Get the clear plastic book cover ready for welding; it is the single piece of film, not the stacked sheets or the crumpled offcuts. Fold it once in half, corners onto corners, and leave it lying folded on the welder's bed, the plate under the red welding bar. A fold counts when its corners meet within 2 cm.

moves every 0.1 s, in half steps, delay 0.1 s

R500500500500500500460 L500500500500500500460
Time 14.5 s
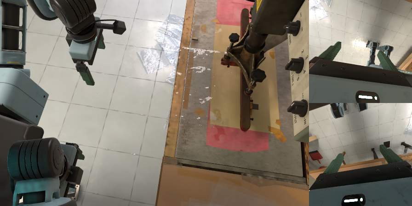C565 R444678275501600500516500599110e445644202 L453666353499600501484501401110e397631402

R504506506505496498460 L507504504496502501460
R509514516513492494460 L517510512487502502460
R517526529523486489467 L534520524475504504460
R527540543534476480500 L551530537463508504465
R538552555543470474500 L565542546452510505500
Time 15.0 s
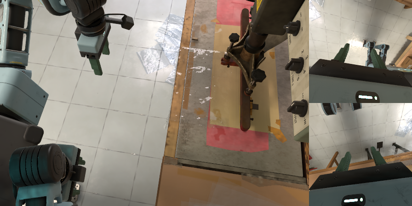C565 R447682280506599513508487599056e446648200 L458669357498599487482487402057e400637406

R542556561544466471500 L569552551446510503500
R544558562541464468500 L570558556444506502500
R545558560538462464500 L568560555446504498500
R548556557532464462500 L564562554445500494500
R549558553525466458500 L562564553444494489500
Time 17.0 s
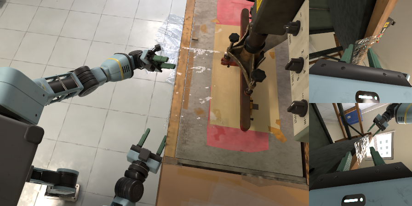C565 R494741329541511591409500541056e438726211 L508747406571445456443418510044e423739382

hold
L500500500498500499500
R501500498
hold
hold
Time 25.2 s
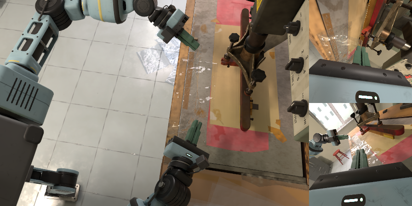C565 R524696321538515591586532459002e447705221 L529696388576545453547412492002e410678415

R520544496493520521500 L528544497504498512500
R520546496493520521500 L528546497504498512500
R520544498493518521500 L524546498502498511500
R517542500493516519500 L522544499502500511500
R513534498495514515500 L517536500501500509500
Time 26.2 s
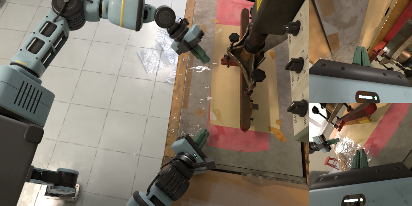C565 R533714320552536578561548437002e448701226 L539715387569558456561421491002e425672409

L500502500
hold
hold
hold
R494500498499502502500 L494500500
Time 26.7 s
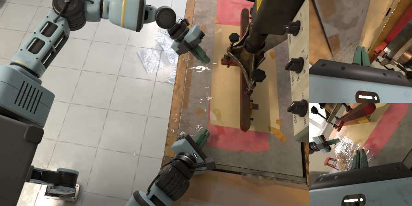C565 R533714320552536577561548437002e448701226 L539716387568558456561421490002e426672409

R488500498499502502520 L489500501500500500520
R490500499 L491500501
hold
hold
R501498498499500497500 L500498500
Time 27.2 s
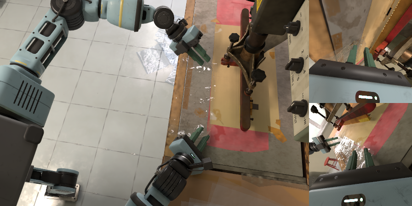C565 R531715320553536577560548436022e448702224 L538716387568558456561421490022e424672410

R505494491487498487500 L498488499
R512488483477496475500 L496476501
R512482477469494468500 L489468502
R510478476466494465478 L482468504
R508480488470494471500 L473468504
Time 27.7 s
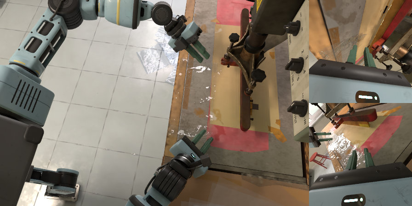C565 R534711315559539571570519432015e450697220 L536710387568558456561421490022e421672411

R506484500477496480500 L466470505500500500522
R506496515486496487500 L461474508
R505510523491498490500 L457478508
R504526520 L459482507
R504536514497500497500 L464486507
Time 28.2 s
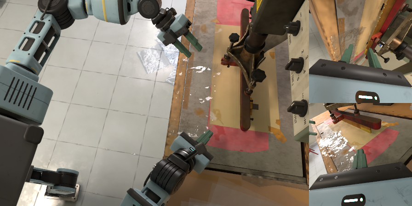C565 R535712319562540568574501432000e450695225 L525703389569558456561421490044e411677415

R504540508 L471490505
R503534503 L480494504
R503518499 L489498501
hold
L500500500
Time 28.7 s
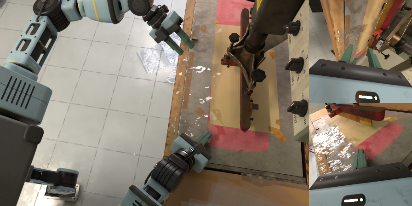C565 R536718320562540567574500432000e449697227 L521701390568558456561421490044e407681416

R500504500
L502500501500500500460
L508506501500500500460
L519514500502498501463
L535522497504496499500
L550530496504494499500
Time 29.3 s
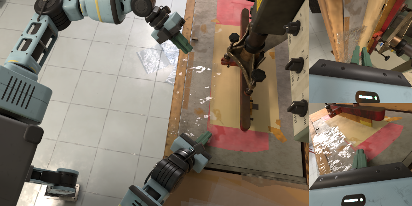C565 R536718320562540567574500432000e449697227 L525704390569559458561421490000e410678415

L563536496505492498500
L572536495507492498500e563470477
L574534494507492498500e567476472
L573532491507492498500e566482468
L564524492505492498500
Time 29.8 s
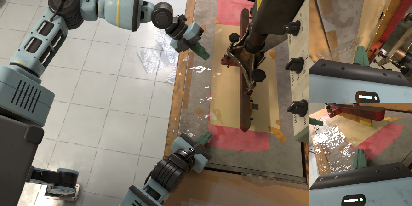C565 R536718320562540567574500432000e449697227 L543713388572560466561421490000e426670408

L555522494505492498500
L544520494
L534518495
L522516497
L513514498
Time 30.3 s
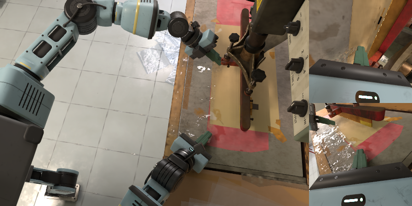C565 R536718320562540567574500432000e449697227 L554718387574560470560421490000e437670402

L506512500
L504508499
hold
hold
L500508500
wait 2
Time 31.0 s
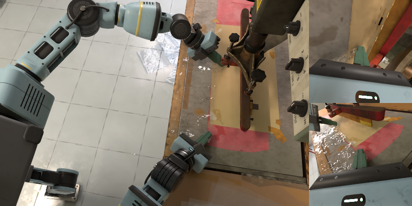C565 R536718320562540567574500432000e449697227 L555719387574560470560420490000e438671401

L497508501
L493510502
L489510502501498503500
L485510506
L485510506
L487510506
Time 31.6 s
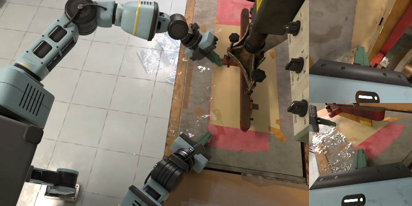C565 R536718320562540567574500432000e449697227 L552719387575560471560420490000e436671403

L491502501
L492492497501500504500
L487484483500500506500
L478480465501500509500
L468488445502500511500
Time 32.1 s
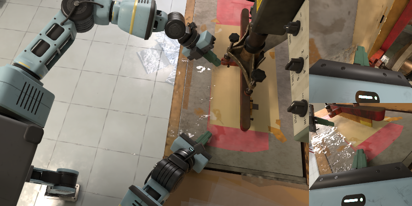C565 R536718320562540567574500432000e449697227 L549716384572563471563423490000e433667404

L460500431502500511500
L462510438501500509500
L471518454
L484522473499502502500
L494520487499502502500
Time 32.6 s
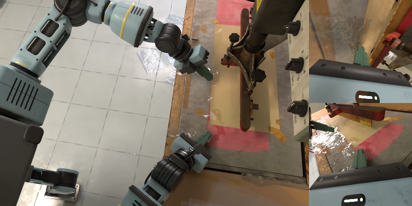C565 R536718320562540567574500432000e449697227 L541719370568567472567427489000e431663405

L499512497
hold
hold
R498492499
R492480497499498502500 L500508500
R484466492 L500508500501500504500
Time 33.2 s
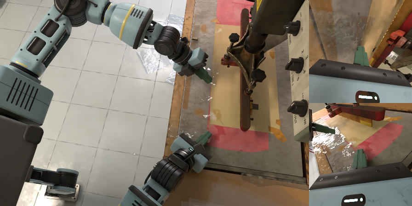C565 R535717319562540567574500432000e449697226 L541719369569567471567427489000e431663405

R475462487499500502540
R465460484500500500540 L504508506
R456462481500500500540 L512508515500500500500
R450468479500500500537 L521508524
R446470479 L528508531500500500500
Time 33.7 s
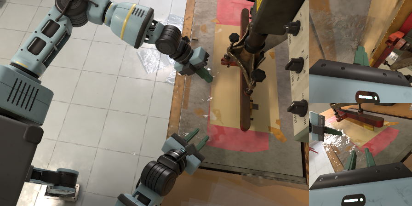C565 R527708316562540568574500433033e450696216 L542719371568567471567427489000e432663404

R445474481 L531508534500500500500
R449480482e499500460 L531510534500500500500
R457484485 L531508534500500500500
R464488488 L528508531500500500500
R475492493 L522508522
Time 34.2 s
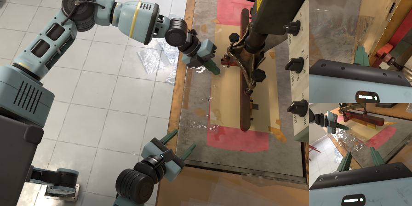C565 R513700310562540568574500433056e450698204 L550719380569566471566426489000e437667401

R484496497 L514508515500500500500
R494498498 L508508509
hold
L501510503
hold
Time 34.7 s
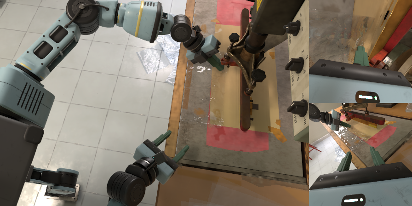C565 R510699309562540568574500433056e450698202 L553719382570565471566425490000e439668400

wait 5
L494502504502500501500
L489492507
L480480510499500497500
R500500500 L470470513499500496500
L459462520498500493500
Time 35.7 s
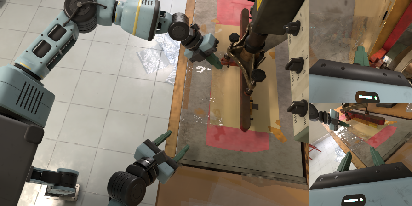C565 R510699309562540568574500433056e450698202 L550717383570565471565425489000e436667403

L453458526499500491500
L449458531498500493500
L449460531498500493540
L454466529499500496540
L462472525499500496540
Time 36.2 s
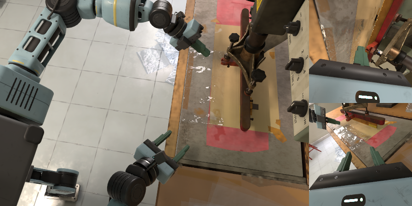C565 R510699309562540568574500433056e450698202 L536705391575559471559420490008e417672413

L473478518499500497529
L481486512
hold
hold
L500500500
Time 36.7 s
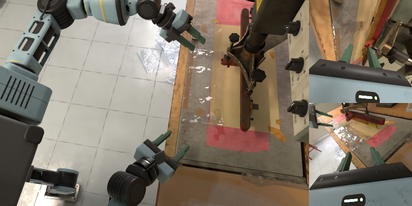C565 R510699309562540568574500433056e450698203 L531701394576558471558419491044e412676414

hold
hold
hold
hold
hold
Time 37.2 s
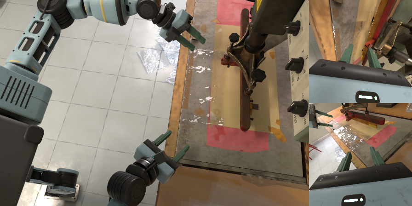C565 R510699309562540568574500433056e450698203 L531701395576558471558419491044e412676414

hold
hold
hold
hold
hold
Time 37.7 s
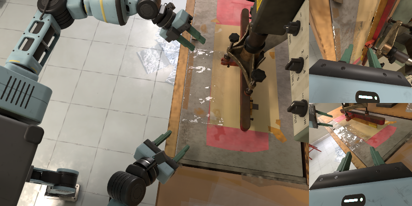C565 R510699309562540568574500433056e450698203 L531701395576558471558419491044e412676414

done
